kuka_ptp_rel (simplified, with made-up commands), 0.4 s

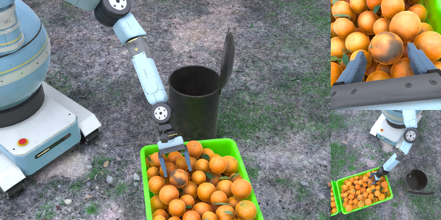R joints -52 118 -56 59 44 7 -101, 911 163 286, 62 -34 -71, -64 -75 -19, 82. Camera 1530 -606 1435, -50 57 -65, 75 66 0

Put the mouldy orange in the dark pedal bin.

PTP_REL {A1 4.63, A2 -0.17, A3 2.98, A4 -5.20, A5 -32.48, A6 0.49, A7 27.74}
